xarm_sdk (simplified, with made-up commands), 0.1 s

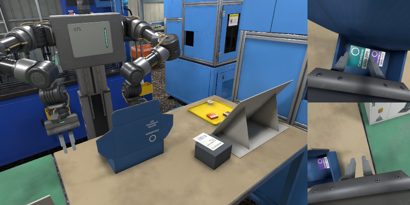R 587 -230 163, 31 2 -95, 7 -100 0, 19. L 556 78 105, 37 2 -93, 7 -100 0, 56. Base. Camera 1286 -211 633, -81 39 -43, 45 89 -4
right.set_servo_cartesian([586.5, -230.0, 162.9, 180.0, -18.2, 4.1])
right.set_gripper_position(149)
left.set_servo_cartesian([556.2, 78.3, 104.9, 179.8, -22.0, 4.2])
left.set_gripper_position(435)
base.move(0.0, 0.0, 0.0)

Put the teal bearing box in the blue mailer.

right.set_servo_cartesian([586.5, -230.1, 162.9, 180.0, -18.2, 4.1])
left.set_servo_cartesian([558.4, 79.2, 58.7, 179.8, -22.1, 4.1])
left.set_gripper_position(343)
